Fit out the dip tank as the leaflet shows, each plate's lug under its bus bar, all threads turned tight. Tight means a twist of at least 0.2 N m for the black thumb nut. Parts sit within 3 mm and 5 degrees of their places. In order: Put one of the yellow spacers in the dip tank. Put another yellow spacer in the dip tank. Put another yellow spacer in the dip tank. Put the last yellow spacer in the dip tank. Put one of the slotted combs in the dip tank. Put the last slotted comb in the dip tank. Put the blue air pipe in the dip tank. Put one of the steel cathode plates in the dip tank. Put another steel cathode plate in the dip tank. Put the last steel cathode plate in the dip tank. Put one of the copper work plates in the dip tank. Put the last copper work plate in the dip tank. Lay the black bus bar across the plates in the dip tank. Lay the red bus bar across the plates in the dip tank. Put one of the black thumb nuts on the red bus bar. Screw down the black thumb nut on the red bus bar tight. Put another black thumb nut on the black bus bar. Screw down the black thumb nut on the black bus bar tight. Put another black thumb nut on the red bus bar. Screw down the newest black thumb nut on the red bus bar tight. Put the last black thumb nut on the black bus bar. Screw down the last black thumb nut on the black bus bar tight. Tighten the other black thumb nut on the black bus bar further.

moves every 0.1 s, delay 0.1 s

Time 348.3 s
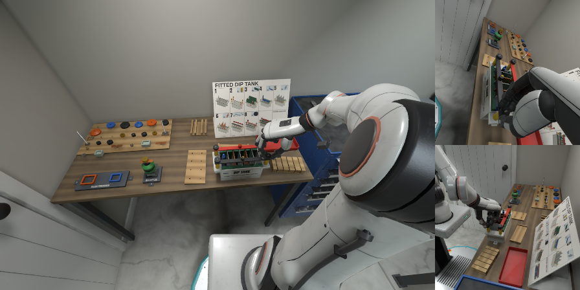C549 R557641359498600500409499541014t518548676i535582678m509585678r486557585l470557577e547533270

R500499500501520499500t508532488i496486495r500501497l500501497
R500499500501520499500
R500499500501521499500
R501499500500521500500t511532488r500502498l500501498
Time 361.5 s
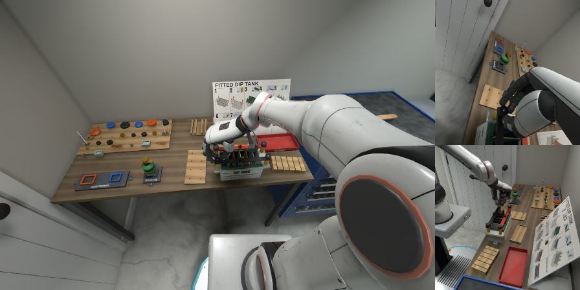C549 R504641355498600501403498526013t510551674i535589678m508582676r486561579l469560572e541532259

Rt508487501i499508500m501512501
Rt511486502i499505500m501513502r500497508l501497507
R500500499500500500500t508492501i499501500m501510501r500498505l502496506
R501500500500499500500t504498501i500498500m500502501r500498509l501498507
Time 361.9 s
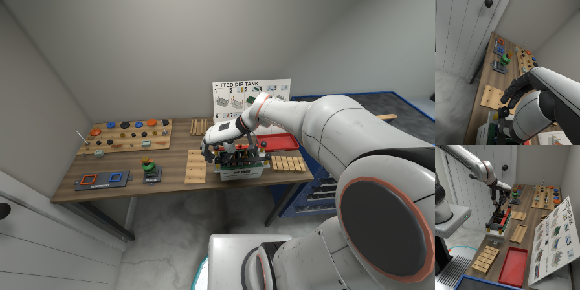C549 R503641354498600501403498525036t520538676i534596678m509595677r486559585l469557577e541532259

R501500500500494500500t501501500r500499507l501499505
R501500499500488500500t500502500i500499500r500499506l500501504
R500500500500481500500m500499500r500500503l501500503
R501500500500475500500
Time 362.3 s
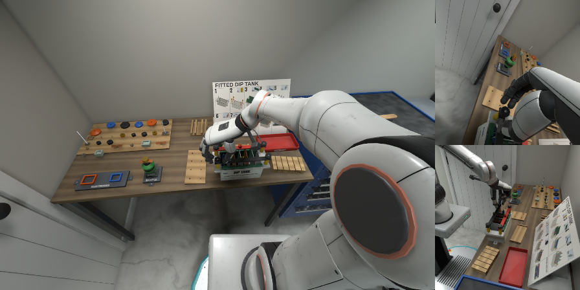C549 R503641354499600501401499513035t522538676i534594678m509595678r486557593l470556583e541532261

R501500500499473500500
R501501500499474500500
R500501500499479500500
R500501500499485500500t499500501
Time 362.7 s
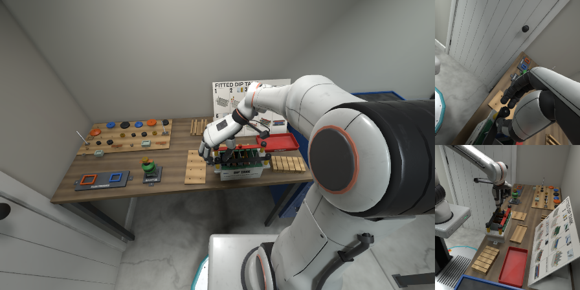C549 R504641354499600500402499479034t522539676i534594678m509595678r486557594l470556584e540533273

R500501500499492500500
Rt498499501
Rt497498500
R501501500500500501500
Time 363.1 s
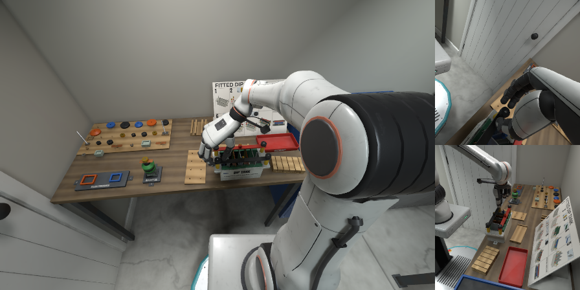C549 R503641354499600499406499466033t523540677i534594678m509595678r486557594l470556584e540534278

Rt497498500
Rt497498500
Rt498502500i500497500m500497500
Rt499504500i500495500m500495500
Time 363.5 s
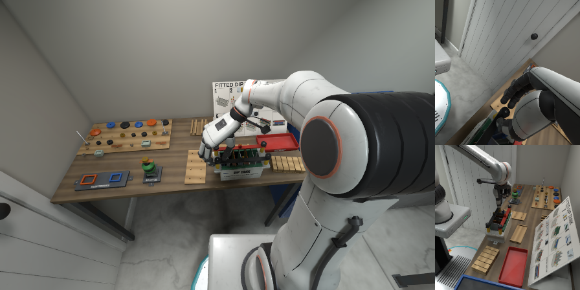C549 R503641354499600499406499466033t521540677i534594678m509595678r486557594l470556584e540534278

Rt500505500i500495500m500495500
Rt500505500i500495500m500495500
Rt500505500i500495500m500495500
Rt500505500i500495500m500495500
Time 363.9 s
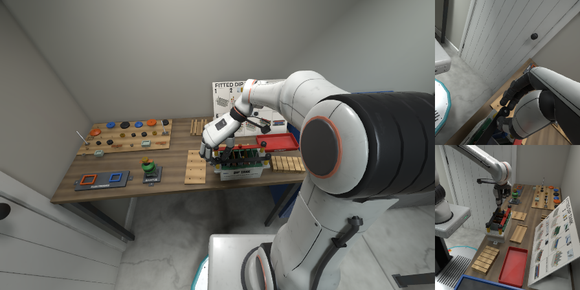C549 R504641354499600500406499466023t521543677i534588678m509589678r486557594l470556584e540534278

Rt500506500i500495500m500500499
Rt500506500i500499500
Rt500507498i499497499m500495498
Rt501518494i498491497m499488497r500500497l500500497
Rt503529489i497485494m499483494r500500496l501500496
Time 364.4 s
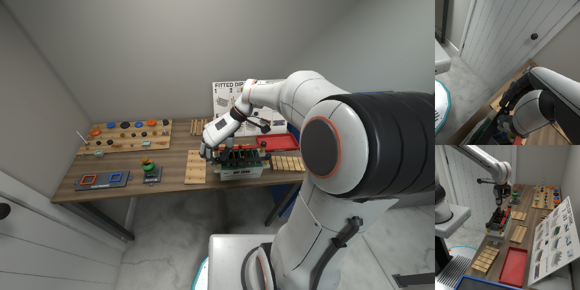C549 R504640355499600500406499466018t521547678i534585679m509588678r486557594l470556584e540534278

Rt503532488i497484494m499483493r500500496
R500501499500501500500t504532488i497484494r500500496l501501496
R500501499500506500500r500500496
R500501499500512501500r500500496l501501497
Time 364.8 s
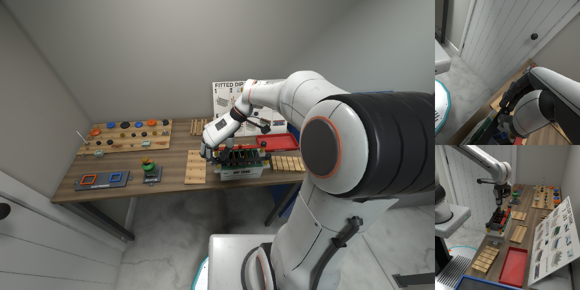C549 R503641354499600500406499466015t521548677i534583678m509586678r486557589l470556580e540534278

R500501499500515501500r500501496l500501497
R500501499500516500500
R500501499500516500500i497486495m499483493r499501496l500501497
R500501500500516501500
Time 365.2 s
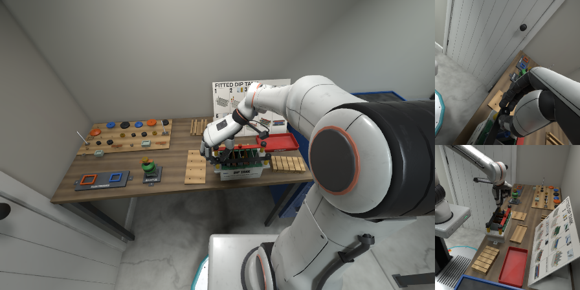C549 R503641354499600499401499485015t519548677i534582677m509586678r486558584l470557576e540533272

R500501500501515501500t508532487r499501497l500501497
R500500500501514500500
R500500501500510500500t511532488m499482492r500502498l500501499
R500500501
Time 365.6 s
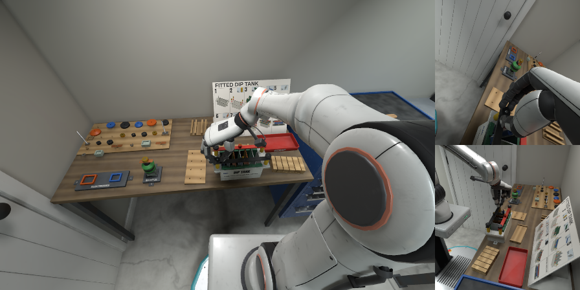C549 R503641354499600500400499507013t516549676i534580677m509587678r486558581l469559573e541532265

hold
Rt513532488i497489496m498481492r500502499
R500500501501502500500
R500500501501507500500
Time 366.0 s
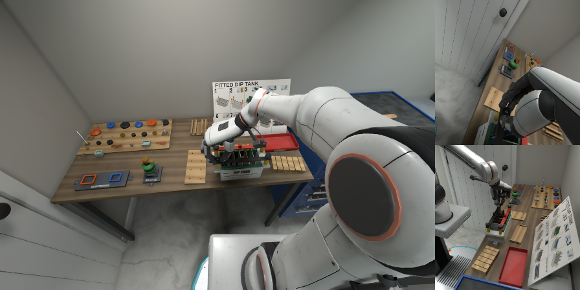C549 R503641354499600500400499510013t516549676i534580677m509587678r486561580l469559572e541532264

R500500501500512500500t514532488
R500500501500514500500
R500500502501514500500
R500500502501509500500t516532488m500480491
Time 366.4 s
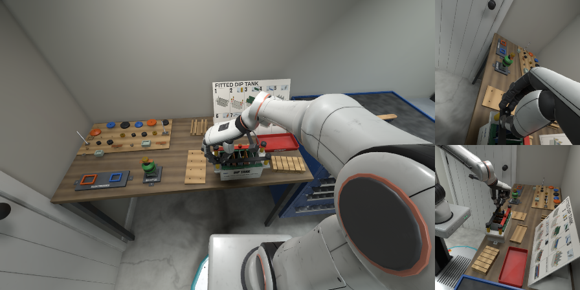C549 R503641354499600500403499525013t516549676i534579677m508587679r486561579l469559572e541532260

hold
R501500502500502500500
R501500502t518533488
Rt514525492i498492497m499485493
Rt505509498i499497499m500494498
Rt500499500i500501500m500501500
Rt500499500i500502500
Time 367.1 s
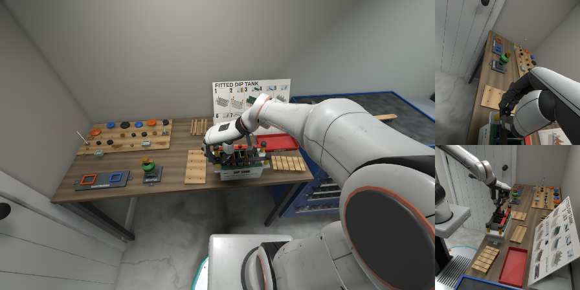C549 R503641354498600500404498529013t516548676i534579677m509588679r486561579l469559572e541532257

Rt501498500i500502500m500501500
Rt501498500i499502500m500502500
Rt502494500i500506500m500505500r500499502l500499502
Rt504490500i500512500m500507499r500500505l500499504
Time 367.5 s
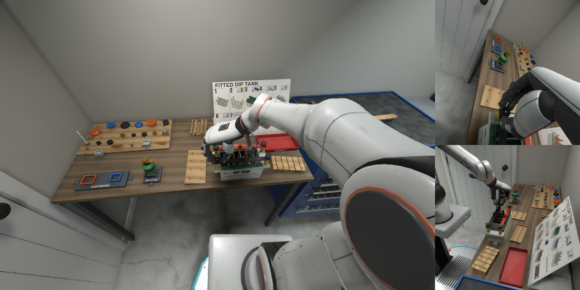C549 R503641354499600500405499530019t515546676i534583678m509590679r486561579l469559572e541532257

Rt506490500i500513500m500504499r500498505l500498504
Rt506493500i499507500m500501499r500497509l501498508
R500498499t503499501i499501501
R500492499t500502501r499501505l500500504
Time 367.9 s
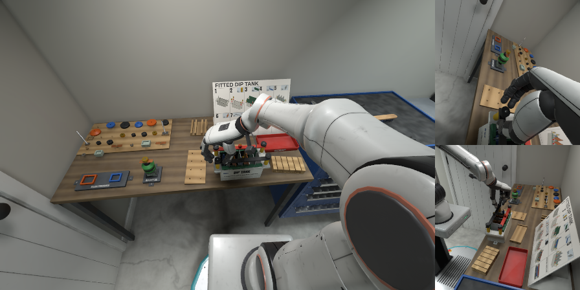C549 R503641354499600500405499530038t521536676i534596678m509595678r486559586l469557578e541532257

R500483500t499498500i500504500m500505500r500500503l500500502
R500474499t499492500i500510500m500510500r500500503l501500502
R499467497500501500500t500489500i500512500m500512500r500499502
R495461491500503500500r500499502l501499501
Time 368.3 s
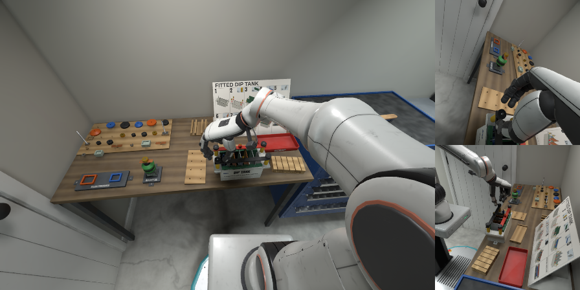C549 R503634354499600501405498530044t521534677i534599678m509600678r486558592l469556583e541532253

R491458486500505499500l500499501
R488460482499506499500
R487466481499506499500
R490476485499505499500
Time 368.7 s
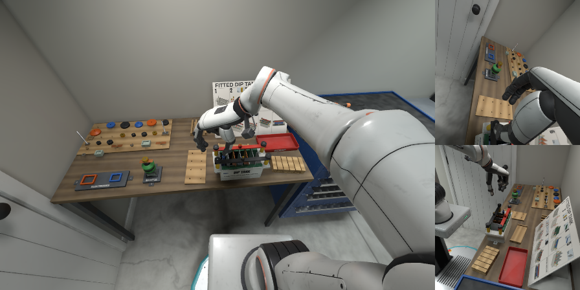C549 R499617349500600501407499537060t521526677i533607678m509608678r486557594l469555584e543534241

R494485490499503500500
R497493496
hold
hold
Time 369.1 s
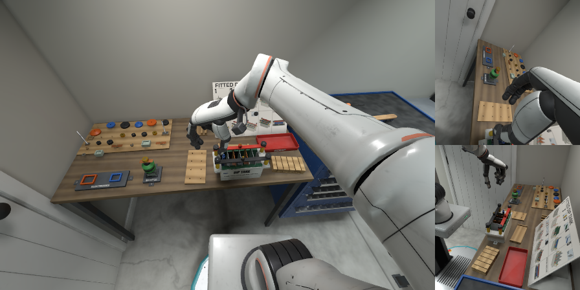C549 R496610344500600500409500542060t521526677i533607678m509608678r486557594l469555585e545536234

hold
hold
hold
hold
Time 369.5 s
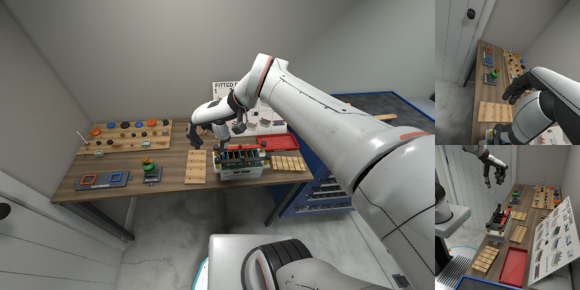C549 R496610344500600500409500542060t521526677i533607678m509608678r486557594l469555585e545536234

hold
hold
hold
hold
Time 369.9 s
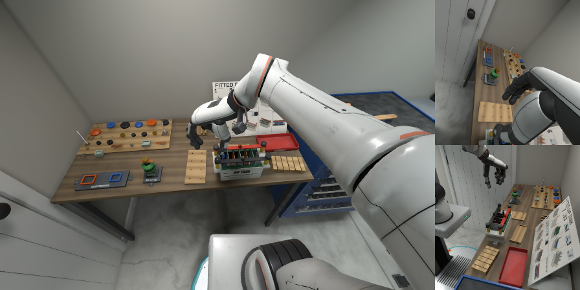C549 R496610344500600500409500542060t521526677i533607678m509608678r486557594l469555585e545536234

hold
hold
hold
hold
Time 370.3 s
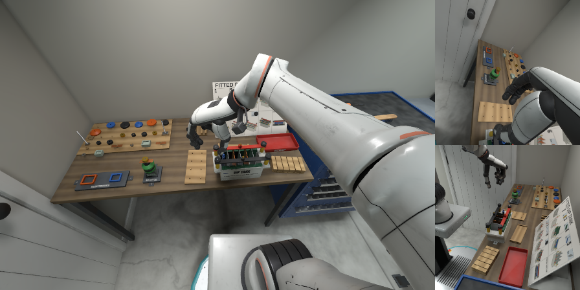C549 R496610344500600500409500542060t521526677i533607678m509608678r486557594l469555585e545536234

done
